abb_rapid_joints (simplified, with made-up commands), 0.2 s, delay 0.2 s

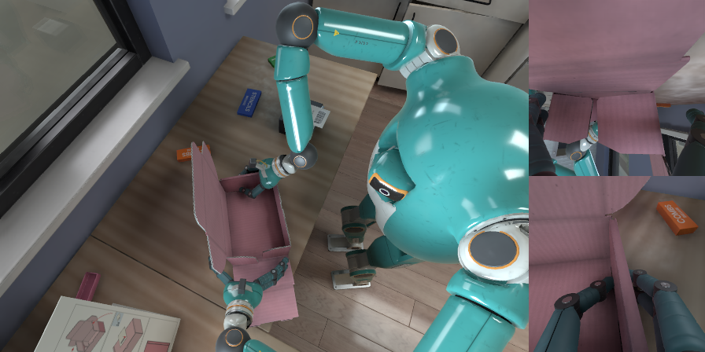R joints 119 29 -129 118 -148 64 52, 502 -56 21, 75 3 -66, 4 -100 0, 5, tips 0 -11 144, 12 11 146, -12 11 145. L joints 58 65 -56 84 -44 63 3, 479 170 43, -7 -84 -54, 100 -9 1, 126, tips 0 97 130, 12 -95 133, -12 -97 132. Torso joints 473. Base. Camera 406 337 824, 3 -47 -88, -100 1 -4
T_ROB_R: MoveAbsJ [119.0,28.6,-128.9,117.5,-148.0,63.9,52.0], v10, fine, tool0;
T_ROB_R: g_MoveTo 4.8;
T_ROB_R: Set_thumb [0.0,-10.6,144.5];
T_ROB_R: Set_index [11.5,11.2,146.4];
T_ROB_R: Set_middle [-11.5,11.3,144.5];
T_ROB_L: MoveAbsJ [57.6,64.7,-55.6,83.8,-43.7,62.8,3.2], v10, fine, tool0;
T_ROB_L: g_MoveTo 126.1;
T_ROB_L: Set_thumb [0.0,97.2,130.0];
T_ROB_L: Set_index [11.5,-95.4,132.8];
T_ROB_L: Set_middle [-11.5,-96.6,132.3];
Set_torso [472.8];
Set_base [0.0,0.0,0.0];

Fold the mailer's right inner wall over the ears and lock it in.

T_ROB_R: MoveAbsJ [120.1,33.6,-127.0,116.9,-141.9,54.5,45.8], v100, fine, tool0;
T_ROB_R: g_MoveTo 0.0;
T_ROB_R: Set_thumb [0.0,-4.2,141.4];
T_ROB_R: Set_index [11.5,5.0,144.1];
T_ROB_R: Set_middle [-11.5,5.7,143.1];
T_ROB_L: MoveAbsJ [58.7,65.4,-57.0,84.2,-42.6,62.1,2.7], v30, fine, tool0;
T_ROB_L: Set_thumb [0.0,97.1,130.1];
T_ROB_L: Set_index [11.5,-96.5,131.9];
T_ROB_L: Set_middle [-11.5,-96.5,132.6];
Set_base [0.0,0.2,0.0];
